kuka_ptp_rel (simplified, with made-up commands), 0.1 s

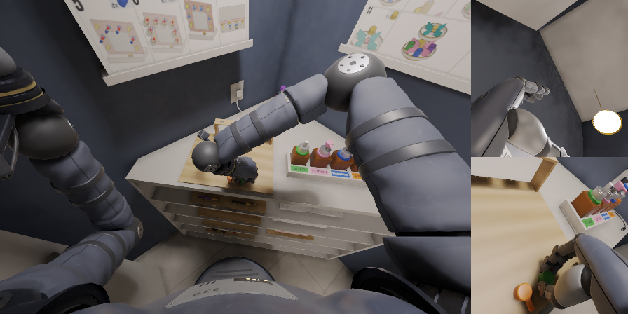R joints 102 2 -118 107 -93 97 -11, 419 -39 904, 0 0 -100, 39 -92 0, 13, tips 15 32 124, 24 59 125, 6 62 125, -10 40 63, -21 40 56. L joints 30 12 8 141 -30 1 112, 344 219 1435, 32 -63 70, 20 -68 -71, 96, tips 15 12 123, 21 -106 124, 4 -106 125, -13 -107 122, -28 -104 102. Torso joints 689. Camera 126 -3 1394, 62 -3 -78, -4 -100 0

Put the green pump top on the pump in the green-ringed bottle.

R: PTP_REL {A1 0.05, A2 0.02, A3 0.04, A4 0.02, A5 0.04, A6 0.03, A7 -0.02}
R: GRIP(0.0)
R: SET_ring({ring_x 0.1, ring_y -0.1, ring_z -1.3})
R: SET_little({little_x -0.3, little_y 0.2, little_z -1.3})
